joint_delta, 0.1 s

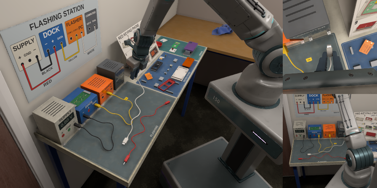R joints 36 48 -24 111 53 18 -34, 350 -431 79, 9 -20 -98, -92 -39 -1, 14. Torso joints 508. Base. Camera 720 322 666, -37 -67 -64, -89 45 5

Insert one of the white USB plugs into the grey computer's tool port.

R546507545473477498419486 B500500500
